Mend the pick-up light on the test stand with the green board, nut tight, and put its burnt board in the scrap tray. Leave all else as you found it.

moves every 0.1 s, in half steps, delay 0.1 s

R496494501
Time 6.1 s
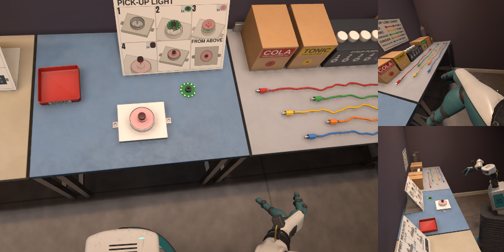C568 R594723274493568573599498512096t515488623i521606624m504606625r487607622l472604602e602726172

Rm500498500
Ri498500500m500481499r500489501l500498501
Ri496500500m500456485r500458494l502476507
Ri495500500m502445462r502437467l506446496
Rm502459456r503450448l507439468
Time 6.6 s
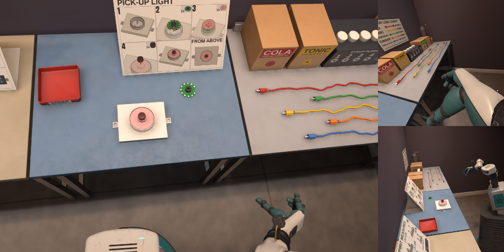C568 R594722274493568573599498512085t515488623i518605624m504572617r487577620l473589608e602726172

Ri498500500m502483469l505462455
Rl501489465
Rm500499494l500500486
Rm500500496r500500495l501500495
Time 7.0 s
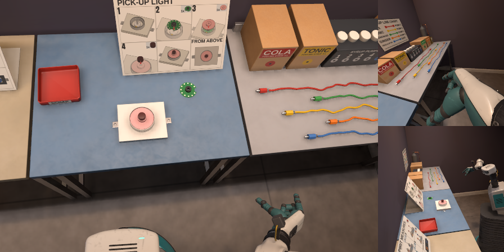C568 R594722274493568573599498512072t515488623i515605624m506544578r490540571l478538564e602726172

R494490501l501501496e500500502
R494482499r500501497l500501497e497484495
R494470499e493466486
R494462499502500498500e490446481
